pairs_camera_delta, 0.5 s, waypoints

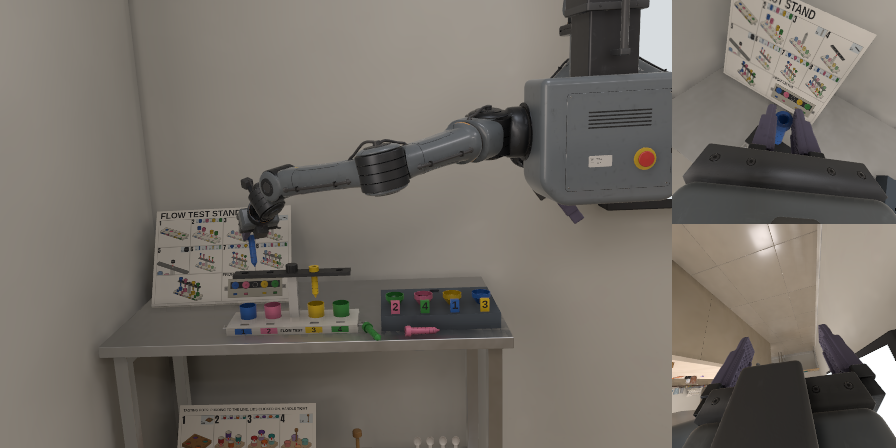R 625 -28 1696, 62 79 6, 16 -21 96, 94. L -224 25 1698, -29 39 87, 92 -13 37, 24. Camera 606, -5 -98 -20

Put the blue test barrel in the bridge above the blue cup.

R: position x=+0 y=+0 z=+0 rotation rx=+0.0 ry=-0.1 rz=+0.0 | L: position x=-20 y=+8 z=-20 rotation rx=+7.9 ry=+9.8 rz=+4.3 grip=-4
